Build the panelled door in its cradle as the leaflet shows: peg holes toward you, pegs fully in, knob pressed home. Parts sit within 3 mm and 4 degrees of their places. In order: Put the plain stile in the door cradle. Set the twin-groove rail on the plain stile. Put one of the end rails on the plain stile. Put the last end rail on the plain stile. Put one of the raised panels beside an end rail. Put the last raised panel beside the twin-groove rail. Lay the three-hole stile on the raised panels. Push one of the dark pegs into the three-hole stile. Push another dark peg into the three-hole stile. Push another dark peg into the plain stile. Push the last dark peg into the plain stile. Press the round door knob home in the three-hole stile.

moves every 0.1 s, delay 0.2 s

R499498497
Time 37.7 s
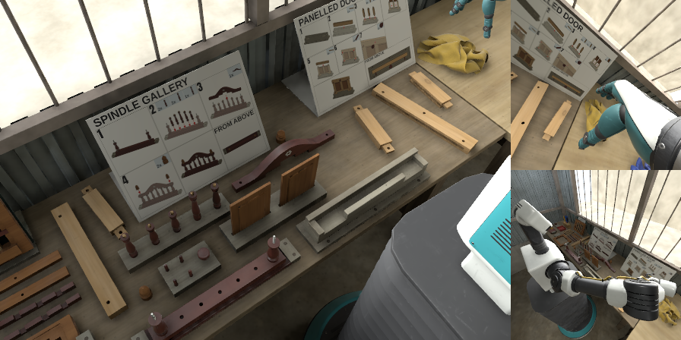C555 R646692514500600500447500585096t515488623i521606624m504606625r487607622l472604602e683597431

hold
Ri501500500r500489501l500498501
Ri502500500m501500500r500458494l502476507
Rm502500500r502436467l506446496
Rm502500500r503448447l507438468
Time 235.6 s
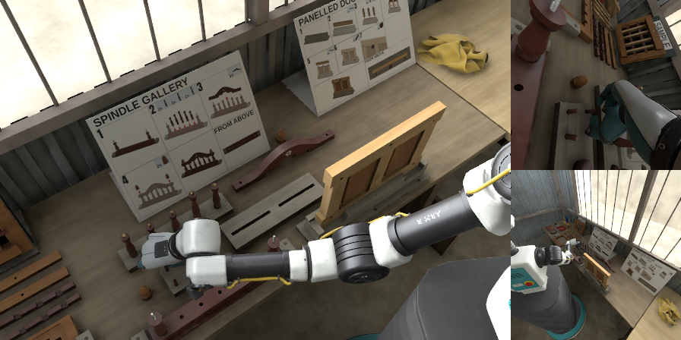C555 R447750363498597526400500492012t517528607i517566608m506543574r490540566l479539560e551695345

hold
R501498499
hold
hold
hold
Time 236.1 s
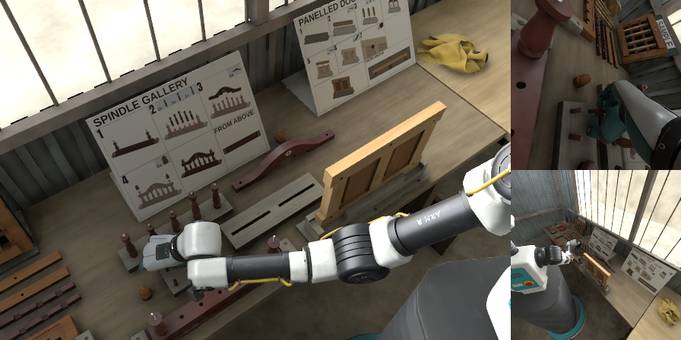C555 R447751363498597526400500492012t517528607i517566608m506543574r490540566l479539560e551695345

R500498499
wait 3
Rt500505500i500495500
hold
hold
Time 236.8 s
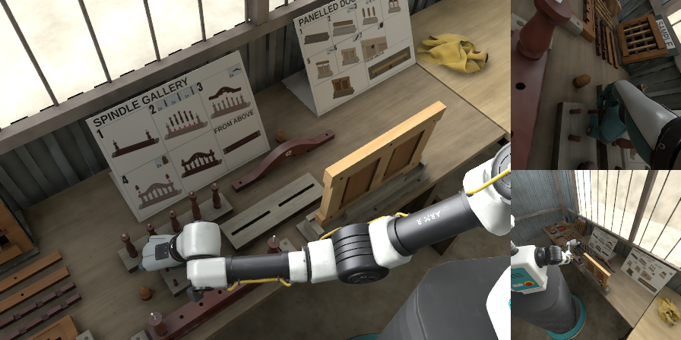C555 R447751363498597526400500492012t517528607i517566608m506543574r490540566l479539560e550695345

Ri500495500
Rt500501500i500495500
Rt500502500i500495500
Rt501503500i501495500
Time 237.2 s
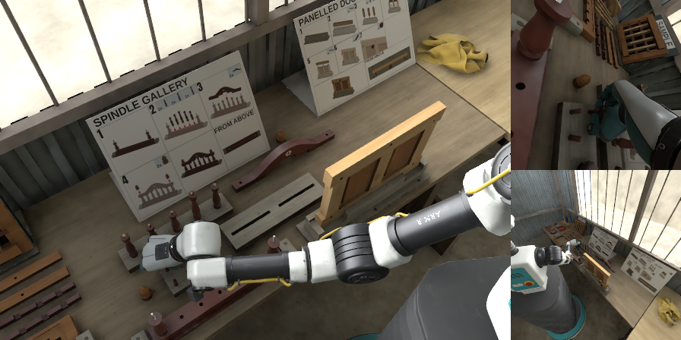C555 R447751363498597526400500492004t517533607i518560608m506543574r490540566l479539560e550695345

Rt501503500i501495500
Rt500503500i501495500
Rt500500499i500499499
Rt500502498i500498498m500500498r500500498l500500498
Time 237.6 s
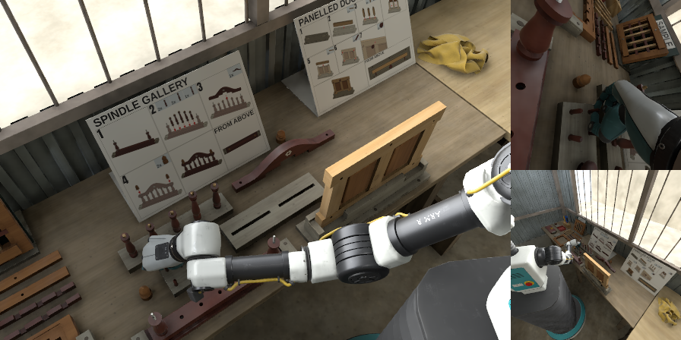C555 R447751363498597526400500492000t518535607i519555609m506543574r490540566l479539560e550695345

Rm500500497r500500497l501500497
Rt500504498i500496498m500500497
Rm500500497r500500497l501500497
Rm500500497r500500497
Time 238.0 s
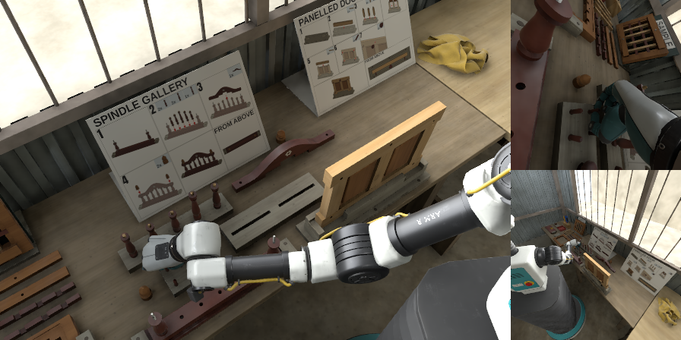C555 R447751363498597526400500492000t518535606i519554608m506544572r490540564l479539558e550695345

Rm500500497
Rm500500497r500501498l500501498
hold
R501496499
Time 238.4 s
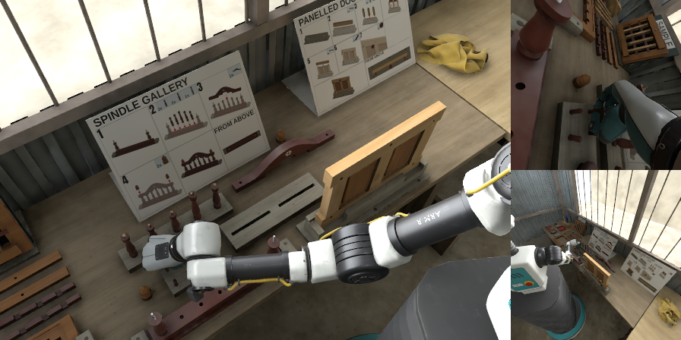C555 R447751363498597526400500492000t517535606i519554608m506544567r491541560l479540554e550695345

R501492499
R501488500
R501486500
R501481500
R503476502501501501500
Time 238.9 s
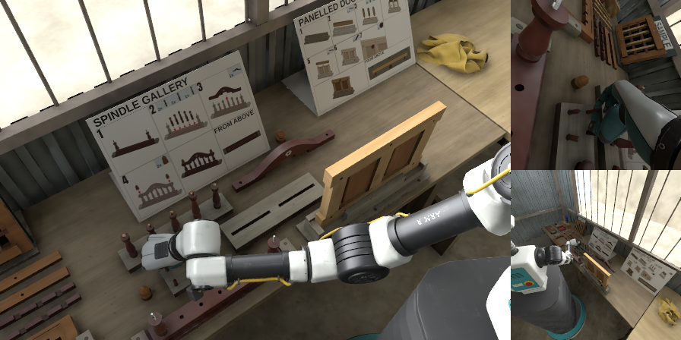C555 R447748363498597526400500492000t517535606i519554608m506544567r491541560l479540554e551695345

R506467508504503504500
R512459516509505507500
R520452522513507510500
R528449527515508512500
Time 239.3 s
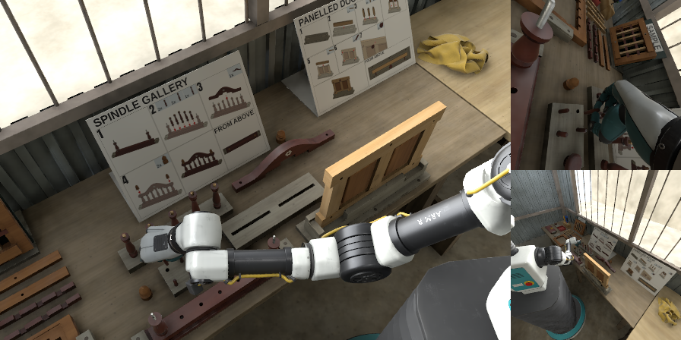C555 R448738366495595529400496494000t517536606i519554608m506544567r491541560l479540554e554698346

R535449528516508513500
R540450527517509513500
R543451524518509513500
R545453521519509512500
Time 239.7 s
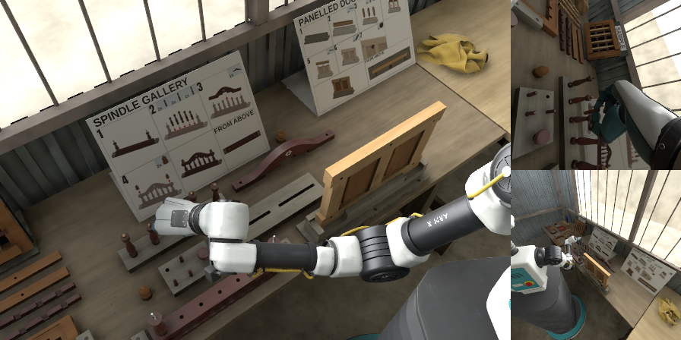C555 R459718378483585549402479502000t517536606i519554608m506544567r491541560l479540554e568705350

R548454518520508512500
R551456515521508511500
R553459511523508512500
R556462507525507512500
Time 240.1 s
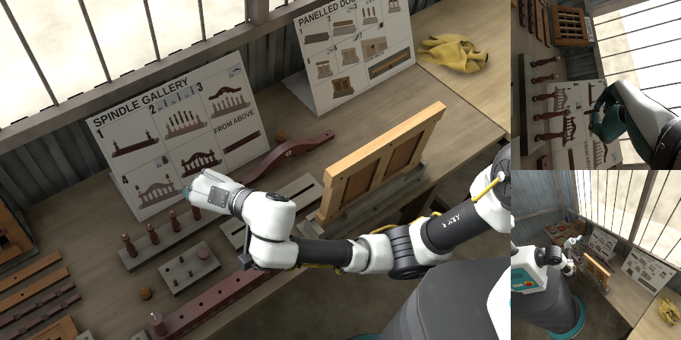C555 R477698387477566571408461506000t517536606i519554608m506544567r491541560l479540554e584710353

R559466503527505512500
R562470498528503512500
R563475492529500511500
R564481485530497510500
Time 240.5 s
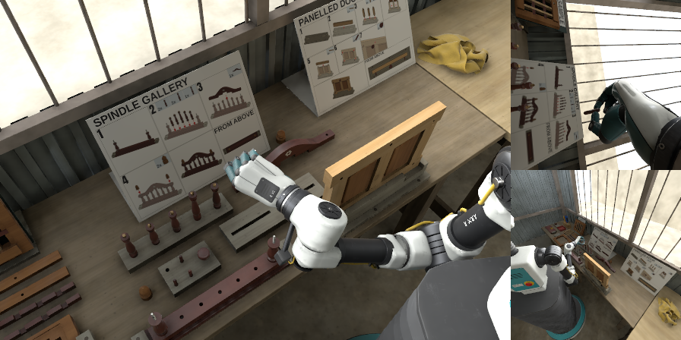C555 R501682391475534591417445497000t517536606i519554608m506544567r491541560l479540554e608710360

R563490480530493509500
R562499477528490507500
R559511478523490504500
R555524481517491501500t501503499r499501499l500501500
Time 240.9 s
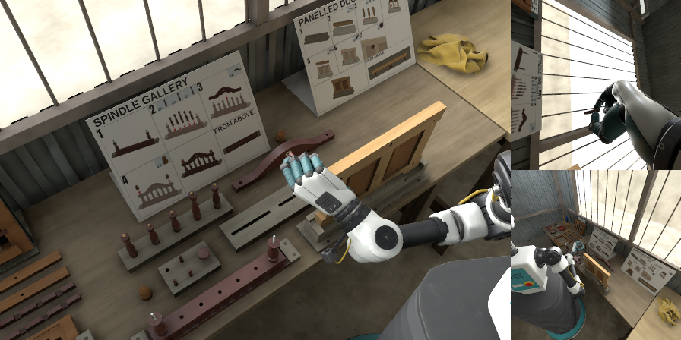C555 R527674386467492594426440469000t517536606i519554608m506544567r491541560l479540554e637695379

R546534487510494498500
R534539494503497496500
R522537500500500495500
R512530503498501495500
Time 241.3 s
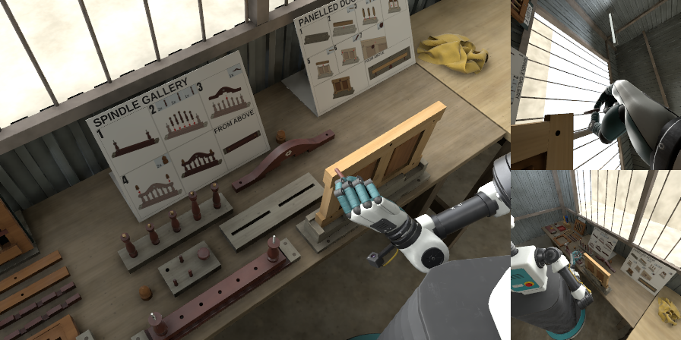C555 R548684379457473586432447449000t518535606i519554608m506544567r490542559l479541554e653680382

R506518503
R502508502
hold
hold
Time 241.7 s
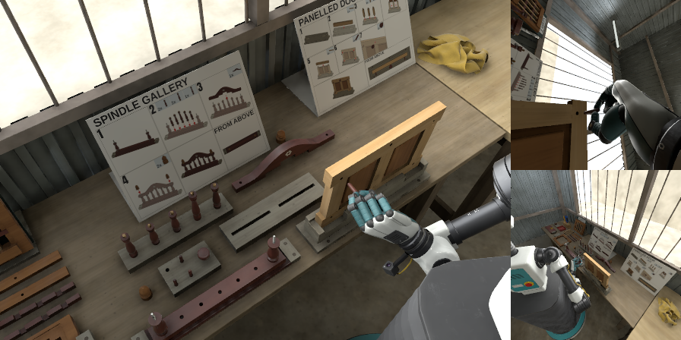C555 R553694380456477587429450450000t518535606i519554608m506544567r490542559l478541554e656680380

hold
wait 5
R497500498
hold
hold
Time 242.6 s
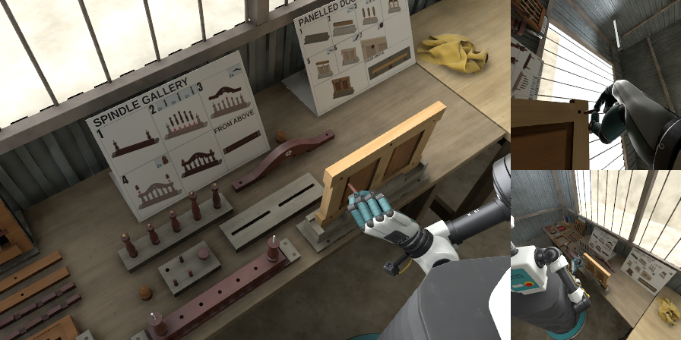C555 R553695381456477587429450451000t518535606i519554608m506544567r490542559l478541554e656680380

hold
R497499502500499500500
R494500505500497500500
R493500506501496500500
R495500505501497500500
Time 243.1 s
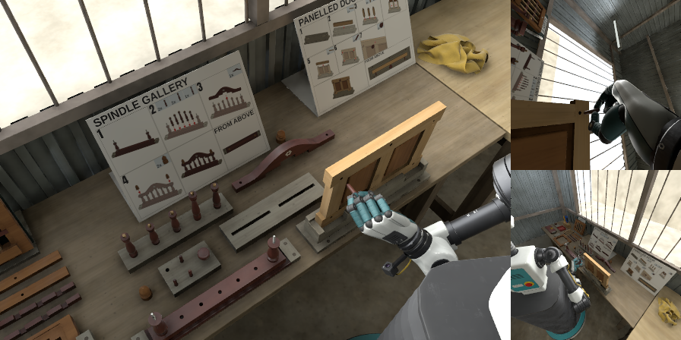C555 R552695381455477586429450450000t518535606i519554608m506544567r490542559l478541554e654680382

R497500502500498500500
hold
hold
hold
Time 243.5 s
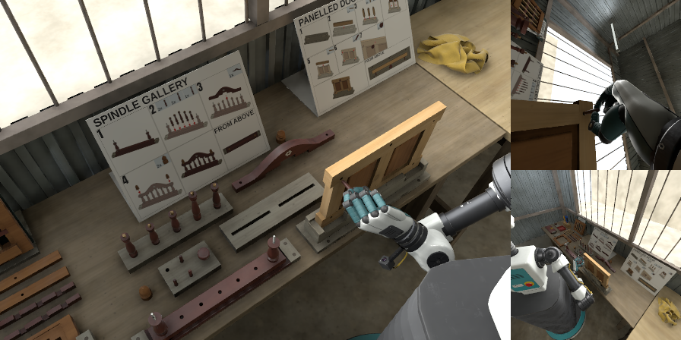C555 R550695383452477584432450447000t518535606i519554608m506544567r490542559l478541554e653678386

hold
hold
R499498500
R499497501
R499497501
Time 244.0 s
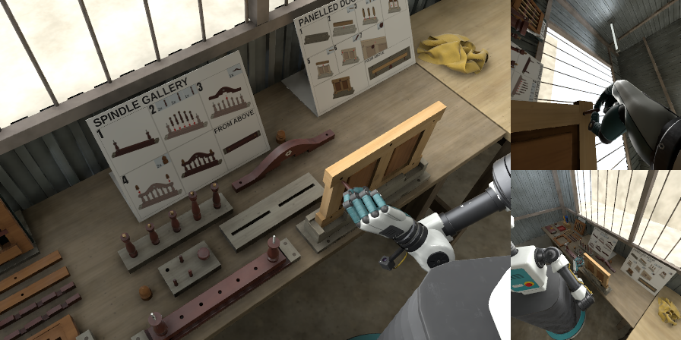C555 R550695383452477584432450447000t518535606i519554608m506544567r490542559l478541554e653678386

R498497501
R498497501
R497497501
hold
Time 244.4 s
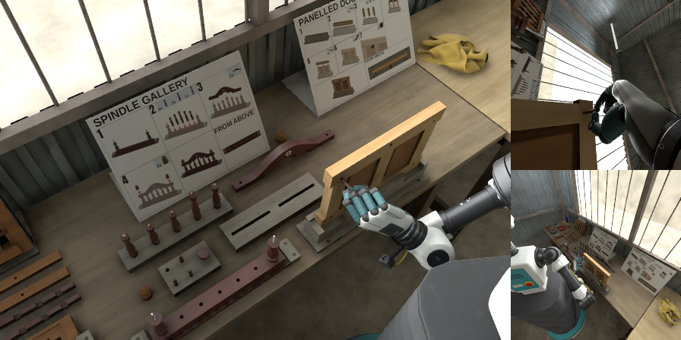C555 R550695384452477584432450447000t518535606i519554608m506544567r490542559l478541554e652678387

R497499501
R497499502
R497500502
hold
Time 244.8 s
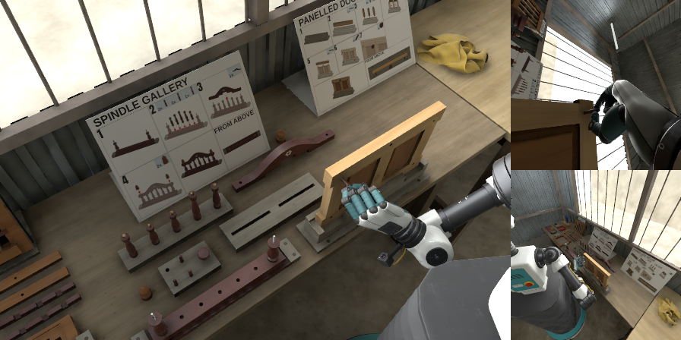C555 R549694385452477584432450447000t518535606i519554608m506544567r490542559l478541554e651677389

hold
hold
hold
hold
R498499501
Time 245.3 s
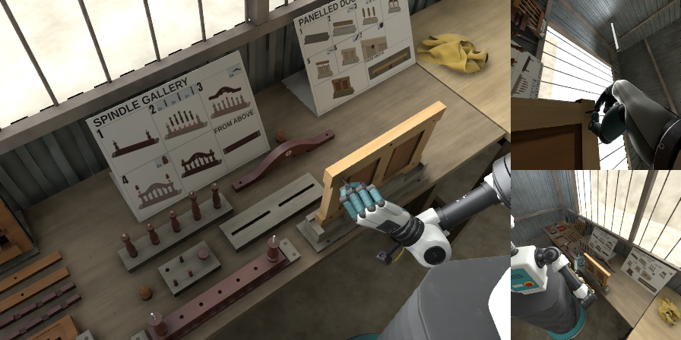C555 R549694386452477584432450447000t518535606i519554608m506544567r490542559l478541554e651677389

R497499502
R495499504
R495499504
R495499504
R496498503
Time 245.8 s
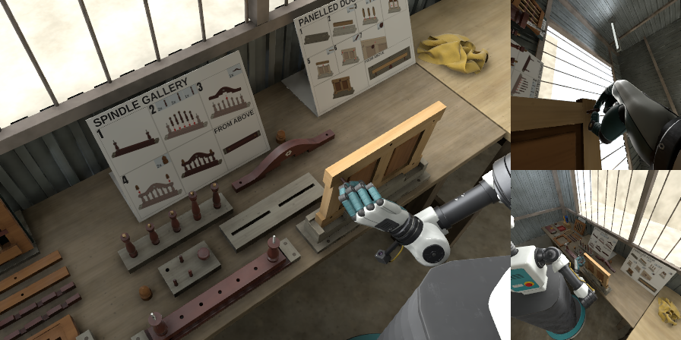C555 R548695387452477584432450447000t518535606i519554608m506544567r490542559l478541554e649677391

R497498502
R498499501
hold
hold
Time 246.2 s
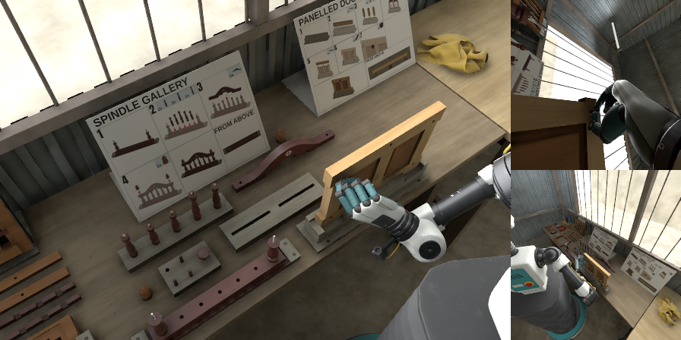C555 R547694389452477584432450447000t518535606i519554608m506544567r490542559l478541554e648677393

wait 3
Rt500501500i500498499
Rt500500499i500499500
Rt500498500i500502500
Rt500496500i499505500
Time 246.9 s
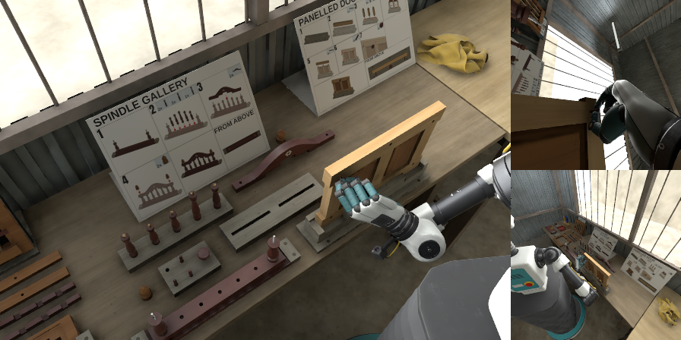C555 R547694389452477584432450447000t518535606i519554608m506544567r490542559l478541554e648677393

Rt500490500i499512499m500500502r500500502l500499501
Rt500492500m500501503l500498503
Rt500497500i499507500m500501504l500499504
Rm500500505r500500502l501499504
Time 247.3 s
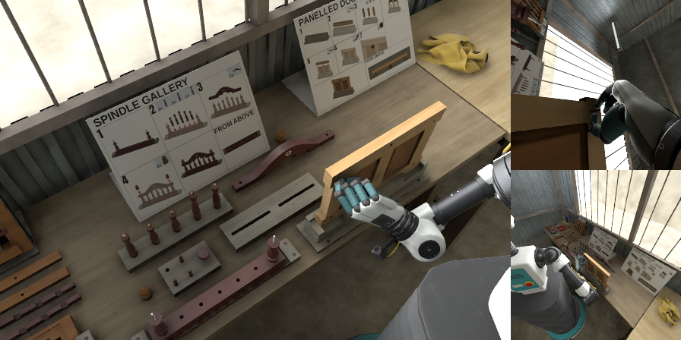C555 R547695389452477584432450447010t517528606i518562608m506544568r490542560l478541554e648677393

Rm500499504r500500502
Rm500499503r500500502
Rr500500502l500500501
hold
